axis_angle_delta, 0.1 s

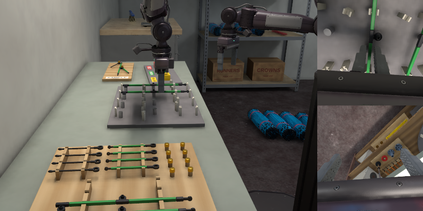R 352 -149 81, 0 0 -100, 0 100 0, 110. L 422 222 51, 0 0 -100, 65 -76 0, 14. Base. Camera -298 1130 412, 59 -73 -35, -78 -63 0

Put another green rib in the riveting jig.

right position: 0.0 0.0 0.0; rotation: 0.49 -0.87 0.04 0.1
left position: -0.2 0.2 2.0; rotation: 0.08 0.89 -0.45 0.1
base: 0.0 0.0 0.0
